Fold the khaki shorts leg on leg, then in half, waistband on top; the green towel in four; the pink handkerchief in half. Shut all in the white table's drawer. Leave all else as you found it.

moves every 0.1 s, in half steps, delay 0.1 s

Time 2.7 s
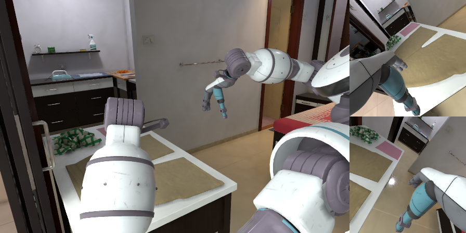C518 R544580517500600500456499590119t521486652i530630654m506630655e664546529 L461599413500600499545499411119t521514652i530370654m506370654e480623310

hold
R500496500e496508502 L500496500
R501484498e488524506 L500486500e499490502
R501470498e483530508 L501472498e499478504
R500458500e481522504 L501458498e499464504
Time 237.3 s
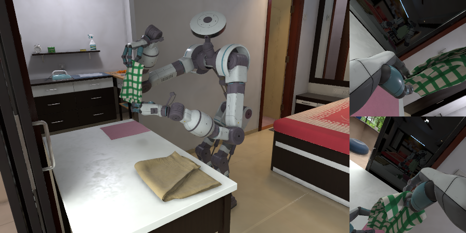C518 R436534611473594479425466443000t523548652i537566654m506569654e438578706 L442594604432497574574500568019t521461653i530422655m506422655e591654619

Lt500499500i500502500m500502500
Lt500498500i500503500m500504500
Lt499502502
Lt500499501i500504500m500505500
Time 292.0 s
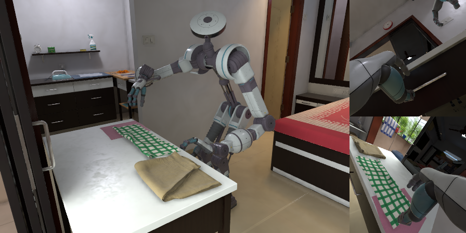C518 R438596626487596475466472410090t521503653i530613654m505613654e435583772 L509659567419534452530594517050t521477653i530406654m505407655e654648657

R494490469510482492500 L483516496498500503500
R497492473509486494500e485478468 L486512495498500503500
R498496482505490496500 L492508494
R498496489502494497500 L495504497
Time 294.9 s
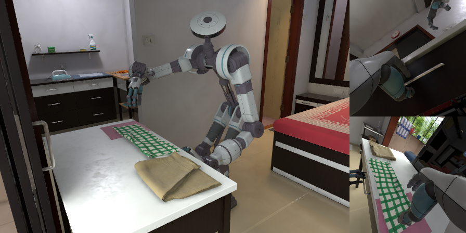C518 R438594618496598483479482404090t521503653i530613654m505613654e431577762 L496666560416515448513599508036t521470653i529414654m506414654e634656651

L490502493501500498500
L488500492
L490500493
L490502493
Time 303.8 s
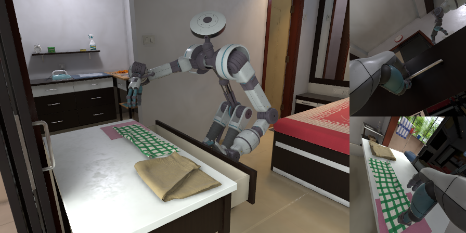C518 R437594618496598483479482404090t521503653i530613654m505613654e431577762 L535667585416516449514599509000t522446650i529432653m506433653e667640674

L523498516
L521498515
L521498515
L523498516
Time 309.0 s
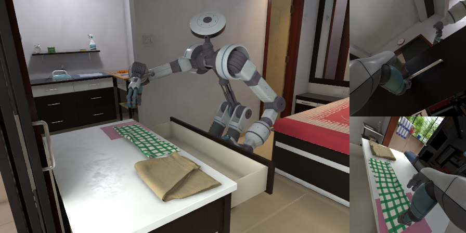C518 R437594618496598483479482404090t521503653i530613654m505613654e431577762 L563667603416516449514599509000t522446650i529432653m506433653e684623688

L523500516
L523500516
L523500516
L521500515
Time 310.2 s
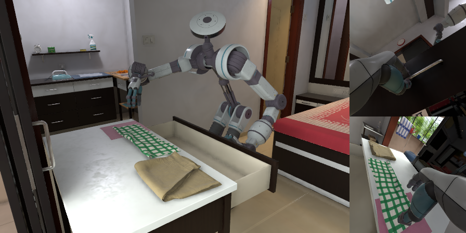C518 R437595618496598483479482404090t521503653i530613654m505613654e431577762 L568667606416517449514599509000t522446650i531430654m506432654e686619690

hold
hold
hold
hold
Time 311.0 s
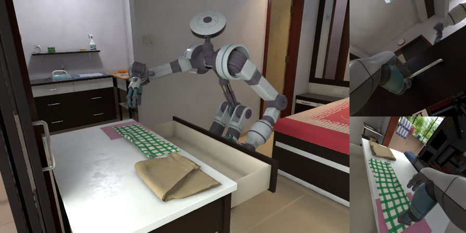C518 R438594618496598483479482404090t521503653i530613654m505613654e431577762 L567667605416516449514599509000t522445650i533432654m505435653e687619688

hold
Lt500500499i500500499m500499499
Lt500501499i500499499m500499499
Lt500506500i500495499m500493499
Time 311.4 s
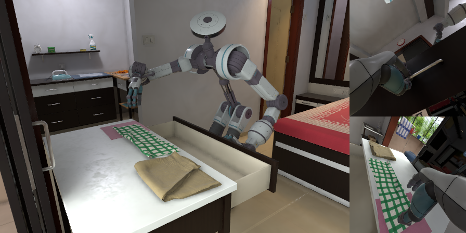C518 R438594618496598483479482404090t521503653i530613654m505613654e431577762 L567667606416516449514599509000t522447650i534430654m505432653e687619688

Lt500513502i500491500m500489500
Lt500515503i497490501m501489501
Lt500510502i497495501
Lt500506501i497498501
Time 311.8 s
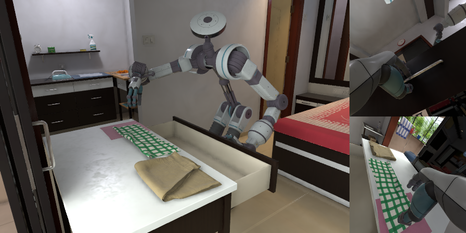C518 R438594618496598483479482404090t521503653i530613654m505613654e431577762 L568667606416516449514599508019t522460652i532420654m506421653e688619688

Lt500505501i499497501m500496501
Lm500497501
hold
Lt500502500
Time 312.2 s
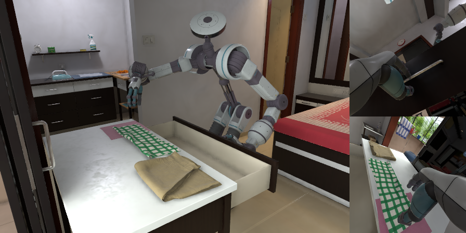C518 R438594618496598483479482404090t521503653i530613654m505613654e431577762 L568667606416516449514599509029t522466653i530417655m506417655e688619688

hold
hold
Lt500504500i499496500m500497500
Lt500505500i499495500m500495500
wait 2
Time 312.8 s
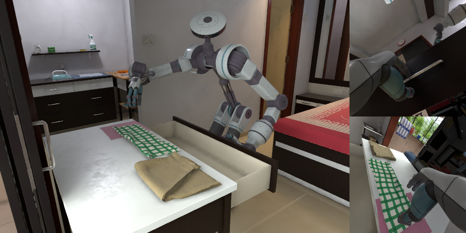C518 R438594618496598483479482404090t521503653i530613654m505613654e431577762 L568667606416516449514599509037t521471653i530413655m506413655e687619688

hold
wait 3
L507500505e509492494
L515498510e518484488
L524498514e529474483
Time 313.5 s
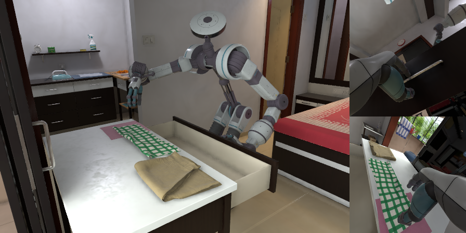C518 R438594618496598483479482404090t521503653i530613654m505613654e431577762 L568667606416516449514599509040t521472653i529412655m506412655e688618687

L529498518e526472491
L532498520
L532498520
L526498515
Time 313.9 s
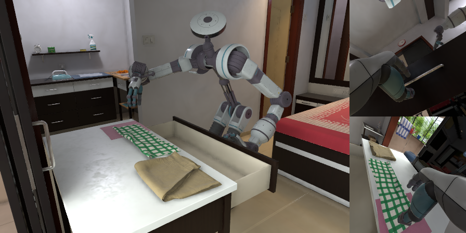C518 R438594618496598482479482404090t521503653i530613654m505613654e431577762 L574666610416516449514599509040t521472653i529412655m506412655e693613686

L518498510
L508498506
L503500502
hold
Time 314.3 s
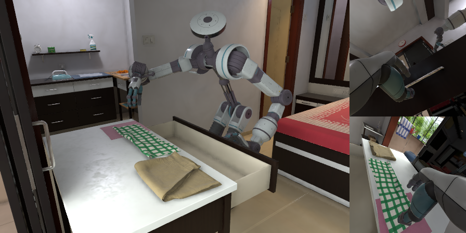C518 R438594618496598483479482404090t521503653i530613654m505613654e431577762 L578666612416516449514599509040t521472653i529412655m506412655e694610687

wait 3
R500502500 L500496500
Re503496502 L498490499e501492503
R500504500e507490505 L498482499e499486504
Re508482506 L498474499e499482504
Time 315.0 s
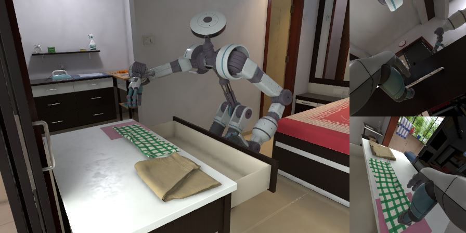C518 R438594618496598483479482404090t521503653i530613654m505613654e431577762 L577665612416516449514599509040t521472653i529412655m506412655e695610688

Re512480508 L500470500e499476504
R500502500e513474509 L498464499e499472504
Re516468509 L498460499e501468503
R500506500e518466510 L500460500500500500500e502468504
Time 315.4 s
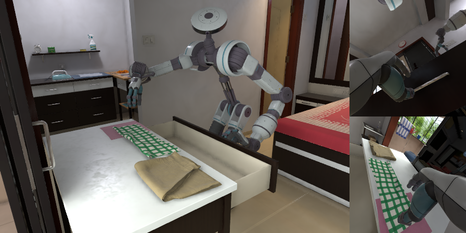C518 R438594618496598482479482404090t521503653i530613654m505613654e433573763 L577659612416516449513599508040t521472653i529412655m506412655e695605689

Re520464509 L500456500499500502500e502466504
Re520462509 L500454500e503466507
Re522462508 L500454500e505466506
R502504501e522462508 L500458500e505468506
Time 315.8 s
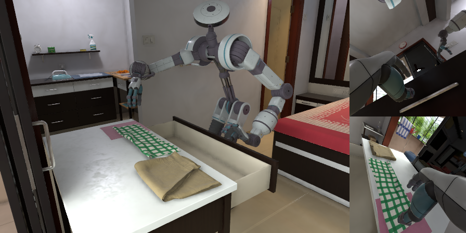C518 R437594618496598483479482404090t521503653i530613654m505613654e437565765 L577650612415515449513599508040t521472653i529412655m506412655e695598689

R502500501e523462506 L500462500e505472506
Re521464505 L502466501e507474507
R500500500e518470502 L502472501e507478507
R500500500e515476503 L503480502501500498500e507482507
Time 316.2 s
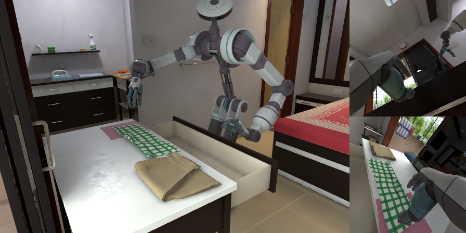C518 R438594618496598483479482404090t521503653i530613654m505613654e441557766 L576641612415515449513599508040t521472653i529412655m506412655e696592691

Re511482502 L503486502
R500496500 L503492502501500498500
L503498502
R500498500
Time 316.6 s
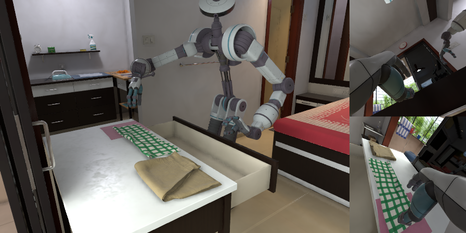C518 R438594618496598483479482404090t521503653i530613654m505613654e443554767 L577639612416516449514599509040t521472653i529412655m506412655e698589692

hold
hold
hold
L498496499t500499500m500501500e504498491
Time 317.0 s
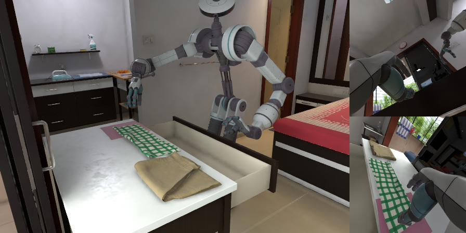C518 R438594618496598483479482404090t521503653i530613654m505613654e443554767 L578639612416516449514599509040t521472653i529412655m506412655e698589692

L499494497501500498500t500500499m500500499e511492484
L498492496502500497500t500502500i500498500m500498500
L498490496503500495500t500501500i500500499m500499500
R500496500500498500500 L495482497502500497500t500504500i500496499m500496500
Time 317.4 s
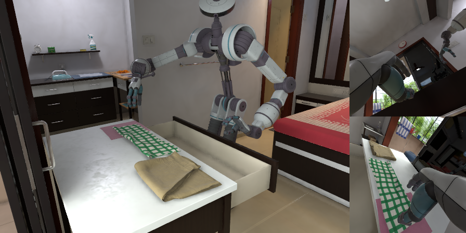C518 R438595618496598483479482404090t521503653i530613654m505613654e443554767 L577638612416518449515598510041t521473653i529411655m506411654e700588690

L495478497502500494500t500501500i500499500m500499500
R500500500500498500500 L493476493504500491500t500505500i500495500m500496500
R502500501500498500500 L490472490507502490500t500502500i500498500m500498500
R503500499503496499500 L488468489507502490500t500505500i500495500m500495500
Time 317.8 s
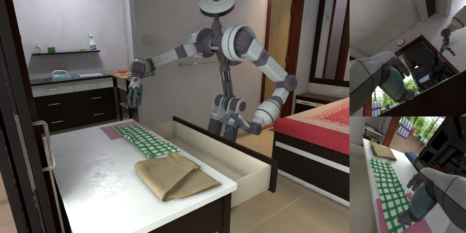C518 R438594618496598483480482404090t521503653i530613654m505613654e443553767 L576634611417524449520597512047t521476653i529408655m506408654e702585691

L485464487505500489500t500501500i500499500m500499500
R501498498500496500500 L481460485507500486500t500504500i500496500m500496500
R501498498500496500500 L478458482509502484500t500501500i500499500m500499500
R501500498500496500500 L473454479509502484500t500505500i500496500m500495500
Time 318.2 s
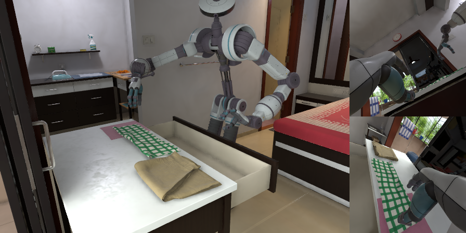C518 R438594618497599483482483403090t521503653i530613654m505613654e443553766 L573627608419534452529594517054t521479653i529405655m506405654e706581690

R502500497503496499500 L469454474510502482500t500501500i500499500m500499500
R502502497503494499500 L465454473511502481500t500504500i500496500m500496500
R502500497 L462454471511506481500t501506500i500494500m500494500
R505502496500494500500 L457454468509510480500t501510500i500490500m500491500
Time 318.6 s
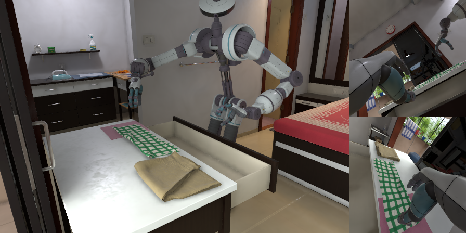C518 R439595618498599485486485402090t521503653i530613654m505613654e442552765 L567619602424547456541588523061t521482653i530402655m506401654e709578686

L451452462509512477500t500511500i500489500m500489500
R503502495503494499500 L443452459509512477500t500511500i500490500m500490500
R502502494 L439452455509514477500
R503502492503496499500 L432454454509514477500
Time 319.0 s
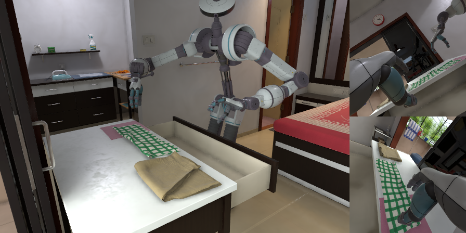C518 R440595617498599486489486402090t521503653i530613654m505613654e442552764 L557610595429562466556579525086t521495653i530389655m506389655e710578670

R505504493501494498500 L429456451509514477500
R505504493500494500500 L427460450509512477500
R502504494502496501500 L425464451510514475500
R503502495503496499500 L425470451510514475500
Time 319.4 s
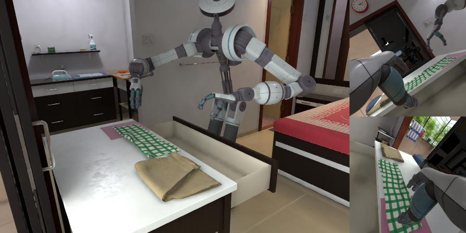C518 R440596616499599486493486401090t521503653i530613654m505613654e442552762 L543603585438575477571566524090t521497653i530387655m506387654e706580639

R503502492501494498500 L425478451507514476500
R504504491501492498500 L425488453505516479500
R504504491502490501500 L426492459502520480500
R506504492503488502500 L430494464500520483500
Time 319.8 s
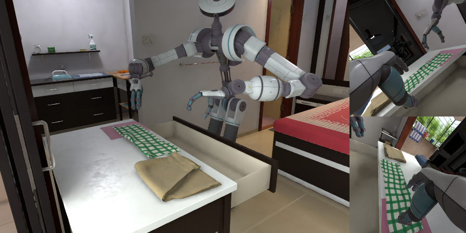C518 R441597614500599488497488401090t521503653i530613654m505613654e442552760 L529600575449585487583553519090t521497653i530387655m506387654e693572603

R505506489503488502500 L434496469497520486500
R505506489502488501500 L440500474498518489500
R505504489502490501500 L448498477497516491500e434436423
R507504490502490501500 L455500481498512492500e442470450
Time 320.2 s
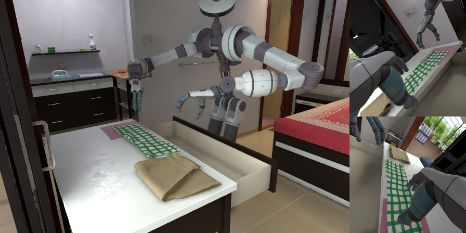C518 R442598612499599490506490401090t521503653i530613654m505613654e442551757 L516600569457590493590544507090t521497653i530387655m506387654e678553575

R507504490502492501500 L457500485500512493500e447500468
R507504490500492500500 L455500484500514493500e444522479
R506508487502492501500 L449500482498516492500e437550489
R509508484502490501500 L442498482497516491500e426572498
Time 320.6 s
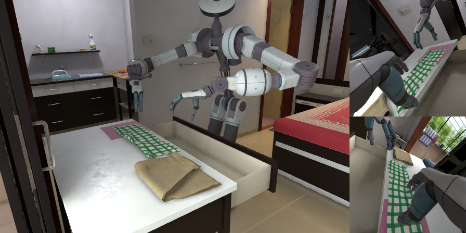C518 R444599610499600491511491401090t521503653i530613654m505613654e442551754 L507600565462592496592538498090t521497653i530387655m506387654e667551567

R508510481502488501500 L435500482498516489500e412588505
R509512480502486501500 L424502479497520486500e388596508
R511514476503486502500 L414502480499524484500e365592506
R515516471503484502500 L410504482497526483500e357562499
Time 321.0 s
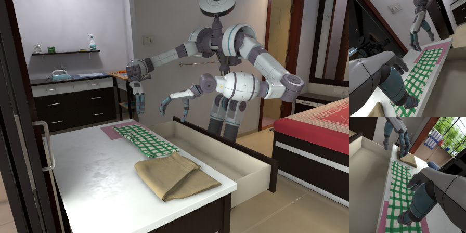C518 R446601606499600492520493402090t521503653i530613654m505613654e442551749 L494600561470595499594530485090t521497653i530387655m506387654e649568567

R513514470503484502500 L414502484497526483500e363528491
R513512470503484502500 L420498486494526484500
R514518473504484501500 L428504492497524483500
R516516473502486501500 L433506495496522488500
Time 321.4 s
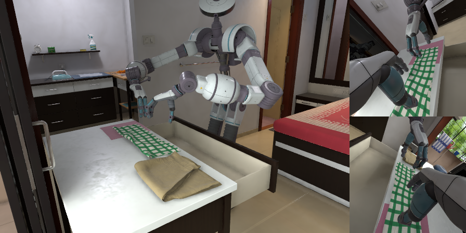C518 R449604601498600495531496405090t521503653i530613654m505613654e443552741 L477601558482598502593518467090t521497653i530387655m506387654e621576565

R515514471502488501500 L436508497494522491500
R516516470502492501500e506500463 L438514506495522494500
R518518466502492501500e507500461 L437516510493520495500
R518518464500492500500 L438520513495520497500
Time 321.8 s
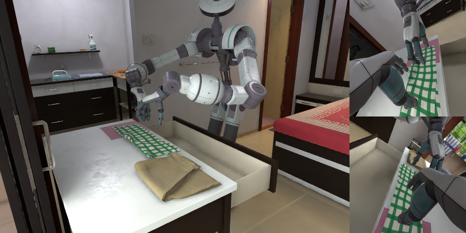C518 R452607595498600496538497408090t521503653i530613654m505613654e445553733 L465604558489599502587511453090t521497653i530387655m506387654e601575565

R518520464500492500500 L438524516495520497500
R518520464500492500500 L441530518495520497500
R518518464501492503500 L443528516493520495500
R517520468502492501500 L447530517493520495500
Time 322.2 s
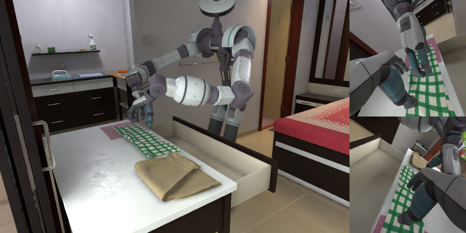C518 R455611587498600497544498410090t521503653i530613654m505613654e447554724 L452609561492600500580507440090t521497653i530387655m506387654e584574567

R515522471502492501500 L451530518493520495500
R511524476500492500500 L463534516495522497500
R511524481499492502500 L469532513495520497500
R508524488 L477532509495516497500
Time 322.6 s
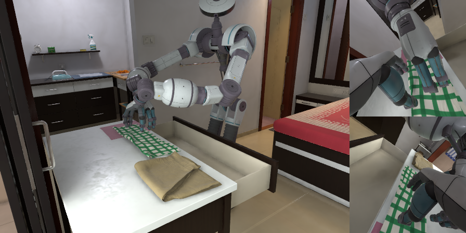C518 R458616582498600497549499413090t521503653i530613654m505613654e450556717 L444615564495600498570502429090t521497653i530387655m506387654e570573571

R506524492500498500500 L482530505497510498500
R503524495 L488530504498506499500
R503522495e503504492 L491530503500504500500
R502522497 L492526502
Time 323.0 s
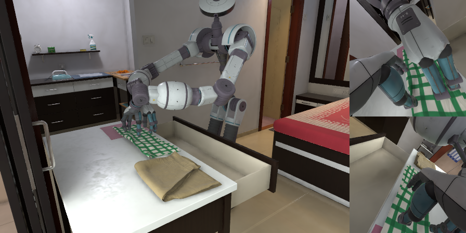C518 R459621580498600497550499414090t521503653i530613654m505613654e453559714 L440622565496600496565500424090t521497653i530387655m506387654e563572574

R502518497 L494526501500502500500
R503520499 L496522502
R500516500 L497520501500502500500
R500514500 L497518501500502500500
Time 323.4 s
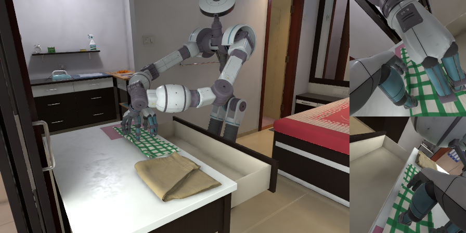C518 R460625580498600497551499414090t521503653i530613654m505613654e453560713 L439627565496600497564500423090t521497653i530387655m506387654e561573576

R501512498 L497516501
R500510500 L499512502
R500508500 L500510500500502500500
R500506500
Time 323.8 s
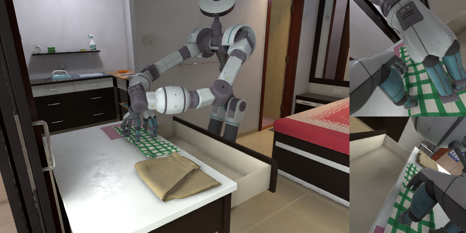C518 R460627580498600497550499414090t521503653i530613654m505613654e454561713 L439630565496600497563500422090t521497653i530387655m506387654e559574577

L500504500
hold
hold
hold
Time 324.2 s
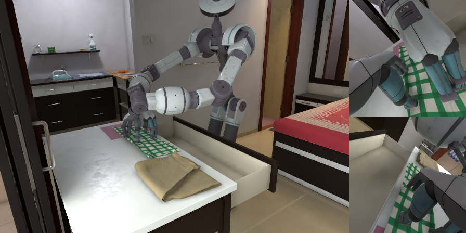C518 R460628580498600497550499414090t521503653i530613654m505613654e454562713 L439630565496600497562500422090t521497653i530387655m506387654e559574578

R500502500
R501506498 L503504499
R502512497 L504510501
R502512497 L504512501
R499508497 L502508501
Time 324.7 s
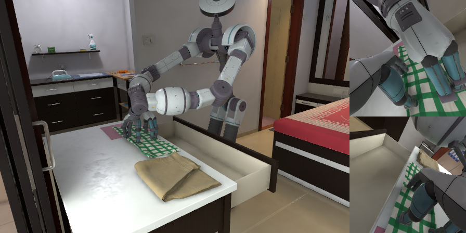C518 R460629579498600497550499414090t521503653i530613654m505613654e455562712 L440632565496600497562500422090t521497653i530387655m506387654e560574578

R498504499 L500506500
R499506502 L500506500
L500508500
R500506500 L498510499
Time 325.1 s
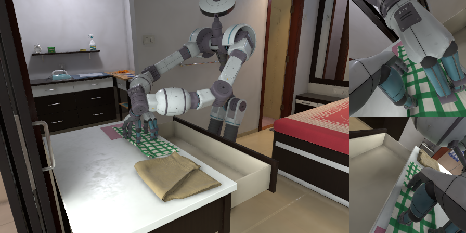C518 R460630579497600497550499414090t521503653i530613654m505613654e455563712 L440632565496600497562500422090t521497653i530387655m506387654e560575578

R498508499 L498508499500500500500
Rt501500500 Li501499500
hold
hold
Rm501501500
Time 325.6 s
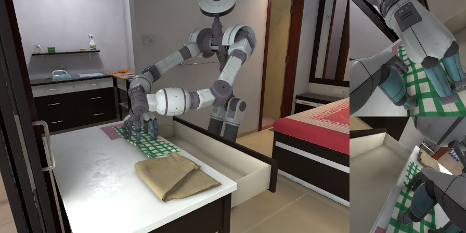C518 R460630579497600498550499414090t521502653i530613654m506613654e455563712 L440632565496600496562500422091t521498653i530387655m506387654e559575578

Lt500499501
Rt502501500i499500500
Lt500498501i500499500
hold
R498506499500500500500 L501508498500500500500t500499500i500501500
Rt502501501 L501506498t500496500i500504500m500502500
Lt500491501i500507501m500504500
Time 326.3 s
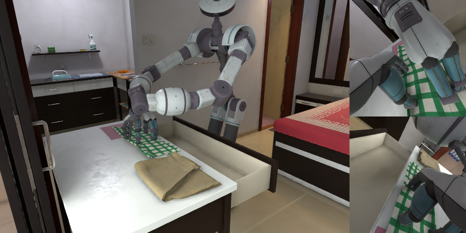C518 R460630579497600498551499414090t521503653i529613654m506613654e455563712 L440632565496600496562499422090t521497654i530387655m506387654e560575578

Ri500500501 L498506499498500499500t501489501i500509501m500505500
R498506499502500501500 Lt501492500i500507500
Rt502499500m499500500 Lt501498500i500504500m500501500
Rt500502500i500497500m500497500 Lt500493500i500508500m500504500
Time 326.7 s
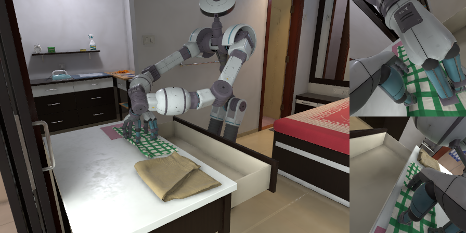C518 R460630579497600498551500414090t521503654i529613655m506613654e455562712 L439632565496600495563499422077t522489654i530392655m506392654e560575578

Ri500498499 Lt500492500i500508500m500505500
Rm500497500 Lt500495500i500506500m500503500
Rt499500500i500501500m500499500 Lt500498499m500503500
Rt500514500i500492501m500495500 Li500503500m500503500
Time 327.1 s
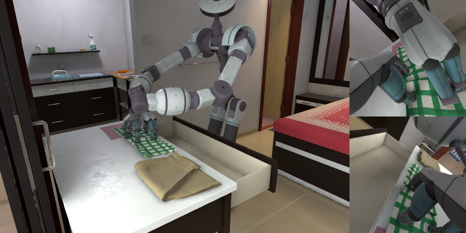C518 R460630579497600498551500414088t522504654i529613654m506611654e455562712 L440632565496600495563499422068t521485654i530397655m506396655e560575578

Rt501527499i500484501m500491500 L501506498t500501499
Rt502536497i500477500m500488499 Li500502500m500501500
Rt502531495i500477498m500487498 Lt500504500i500499500m500498500
Rt501518496i500481497m500486498 Lt500505500i500496500m500495500
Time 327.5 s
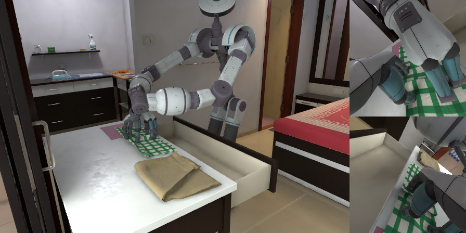C518 R460630579497600498551499414047t523532652i529598655m506601654e455562711 L440632565496600496563499422067t521486653i530398655m506398655e560575578

Rt500505499m500487500 Lt500505500i500495500m500495500
Rt499496502i500496500 Li500495500
R499506502t499493502m500495501 Lt500502500i500495500
R499508502m500497501
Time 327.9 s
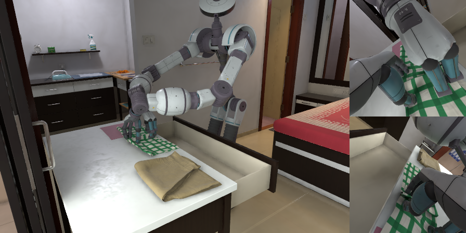C518 R460630579497600498551500414025t522540651i529584653m506586653e455563712 L440632565496600496563499422076t521490653i530394655m506393655e560575578

Rt500496501m500497501 L499508502
Rt500497501 Li501498500
Rt500497501i501501501 Lt500499500
Rt500495501i501503501m500502500 Lt500497500i500503500m500503500
Rt500487501i501510501m500510500 L500508500t501489500i500507500m500504500
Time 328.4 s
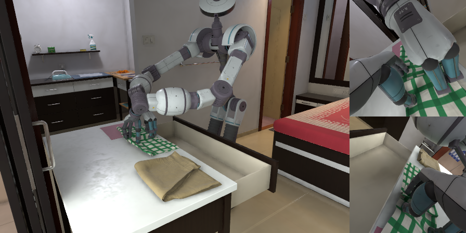C518 R460630579497600498551500414028t522535652i529584653m506583654e455563712 L440632565496600496563499422078t521491653i530392655m506393655e560575578

R499508502t500480501i500518501m500518500 Lt501478498i500514499m500507499
Rt500480501i500519501m500518500 Lt502472497i500519499m500510499
Rt500483500i500517500 Lt501482498i500515499m500509499
Rt500488500i500513500 Lt500493499m500508499
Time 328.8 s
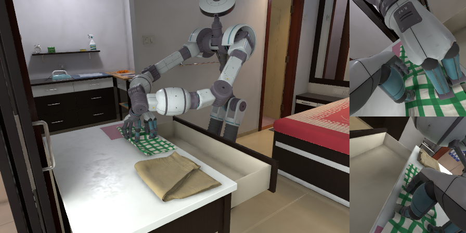C518 R460630580497600498551500414058t522519653i530597654m506599655e455563712 L439632566496600496563499422050t522472652i530403654m506400654e560575578

Rt500491499i501511500 L501508496t499501501i500505500m500507500
R498506499i501509500 Lt499503501i500503500
Lt499504501
Rt500498500 Lm500502501
